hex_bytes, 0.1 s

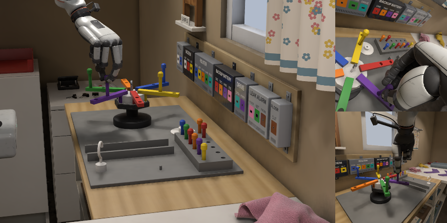R -196 390 1753, 1 100 0, 81 -1 -58, 8, tips 21 51 177, 34 79 178, 9 82 178, -14 61 80, -31 59 73. Base. Camera 583, 0 28 96, 100 0 0

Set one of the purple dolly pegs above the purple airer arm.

7F88057FB800800800EBF8007ED80280280F80380080F802800800800800800800800800800
